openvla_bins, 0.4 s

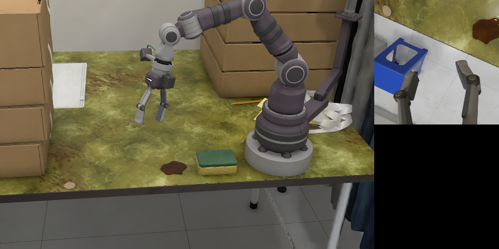R -82 -17 1109, -24 90 35, 69 -10 72, 51. Camera 1470, 4 -86 -50

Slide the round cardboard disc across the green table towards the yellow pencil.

90 156 133 94 134 175 63
